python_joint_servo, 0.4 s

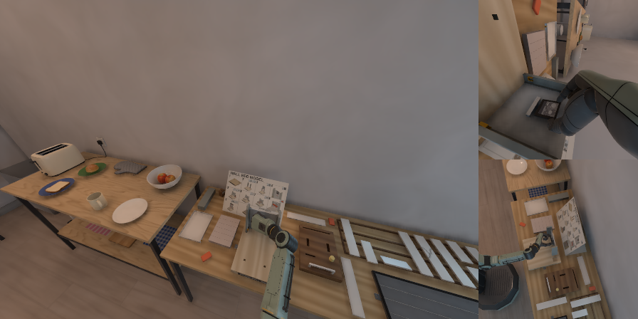R joints -9 8 96 49 -61 -124, 660 229 185, 82 20 -53, -25 97 -1, 28, tips 19 24 149, 19 88 150, 8 54 76, -14 52 67. Torso joints 757. Base. Head 31 33. Camera 106 46 957, 72 43 -55, 51 -86 0
arm.servo_j([-0.153, 0.148, 1.679, 0.852, -1.062, -2.163])
arm.gripper.move(0.028)
arm.move_thumb(0.019, 0.024, 0.149)
arm.move_index(0.019, 0.088, 0.150)
arm.move_middle(0.008, 0.054, 0.076)
arm.move_ring(-0.014, 0.052, 0.067)
torso.move(0.757)
base.move(0.000, 0.000, 0.000)
head.move(0.540, 0.578)

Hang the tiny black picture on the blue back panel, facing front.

arm.servo_j([-0.152, 0.154, 1.656, 0.860, -1.052, -2.179])
arm.gripper.move(0.012)
arm.move_thumb(0.020, 0.036, 0.147)
arm.move_index(0.021, 0.075, 0.148)
arm.move_middle(0.008, 0.053, 0.077)
head.move(0.540, 0.580)
